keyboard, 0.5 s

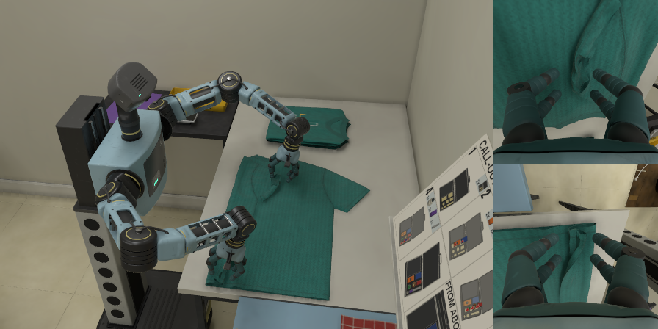R -102 1212 1047, -28 96 4, -95 -28 14, 47, tips 19 -31 131, 19 31 131, -19 31 131, -19 -31 131. L 98 1218 1516, -25 97 3, -96 -25 14, 46, tips 19 31 131, 19 -31 131, -19 -31 131, -19 31 131. Base. Camera 1270, -2 61 79, 100 3 0

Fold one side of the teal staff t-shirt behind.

R> a17 r38 s42 k1 l5 z6 thumb 0 -2 0 index 0 3 0 middle 0 3 0 ring 0 -3 0 L> d15 r51 w3 k1 l5 z6 thumb 0 2 0 index 0 -3 0 middle 0 -3 0 ring 0 2 0
